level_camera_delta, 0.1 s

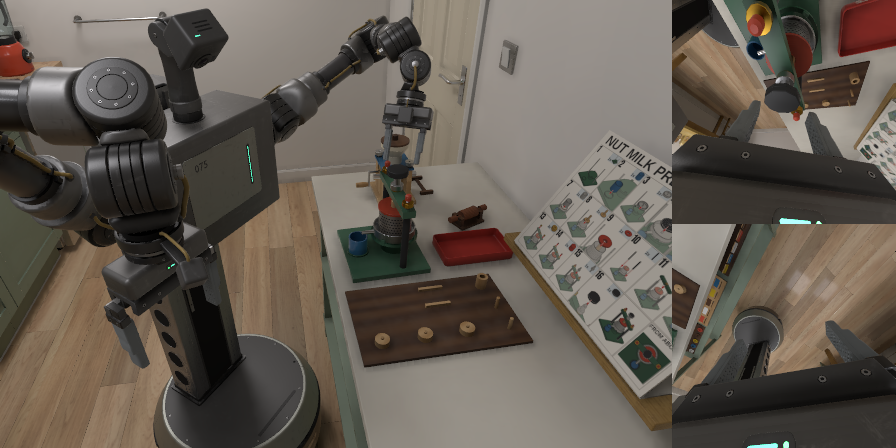R -207 424 402, 0 100 0, -53 0 -85, 110. L 149 486 992, -16 88 -44, 94 0 -34, 64. Base. Camera 768, -1 56 83, 100 2 0

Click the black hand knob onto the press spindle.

R500500500 L536472513500500500504 B500500500
